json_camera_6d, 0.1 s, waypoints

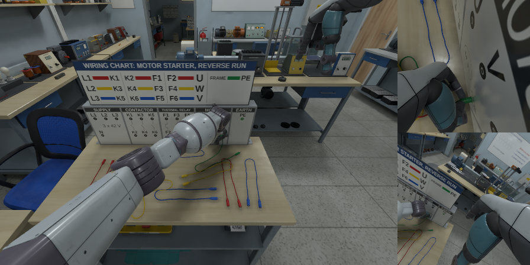R 313 -201 467, 0 79 62, 0 -62 79, 83, tips 21 -14 152, 22 125 154, 8 54 93. L 141 36 1003, 61 23 76, 70 -61 -37, 0, tips 19 -44 132, 27 -69 137, 9 -56 79. Base. Head 0 38. Camera 1520, 0 -79 -61
{"right": {"position": [0.313, -0.201, 0.467], "rotation": [-1.000, -0.002, -0.001, 0.000, -0.618, 0.786], "gripper": 0.083, "thumb": [0.021, -0.014, 0.152], "index": [0.022, 0.125, 0.154], "middle": [0.008, 0.054, 0.093]}, "left": {"position": [0.141, 0.036, 1.003], "rotation": [-0.379, -0.753, 0.538, 0.697, -0.615, -0.369], "gripper": 0.000, "thumb": [0.019, -0.044, 0.132], "index": [0.027, -0.069, 0.137], "middle": [0.009, -0.056, 0.079]}, "base": [0.000, 0.000, 0.000], "head": [-0.001, 0.663]}

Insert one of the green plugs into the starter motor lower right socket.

{"right": {"position": [0.313, -0.202, 0.471], "rotation": [-1.000, 0.000, 0.000, -0.001, -0.615, 0.789], "gripper": 0.084, "thumb": [0.021, -0.014, 0.152], "index": [0.022, 0.130, 0.153], "middle": [0.008, 0.054, 0.093]}, "left": {"position": [0.139, 0.035, 1.009], "rotation": [-0.379, -0.754, 0.536, 0.696, -0.614, -0.372], "gripper": 0.000, "thumb": [0.027, -0.066, 0.121], "index": [0.032, -0.047, 0.122], "middle": [0.009, -0.056, 0.079]}, "base": [0.000, -0.001, 0.000], "head": [-0.004, 0.664]}
